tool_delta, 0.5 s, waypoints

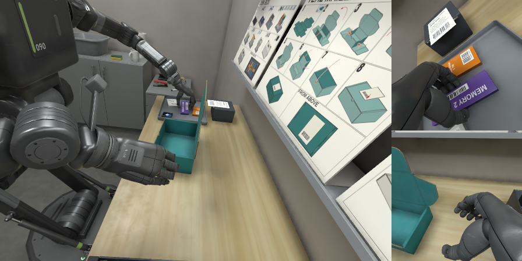R -60 311 324, 7 79 61, 99 0 -10, 65, tips 15 7 124, 21 87 125, 4 87 125, -13 87 122, -27 89 109. L 1 464 941, 0 100 0, -100 0 -5, 45, tips 15 -16 124, 21 -77 126, 4 -76 125, -12 -76 122, -27 -77 109. Base. Camera 1303, 7 55 83, 99 -13 0

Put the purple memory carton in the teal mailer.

R500500500500500500501t500500500i500500500m500500500r500500500l500500500 L500501502499500500481t501485497i500508499m500503500r500506499l500503500 B500500500
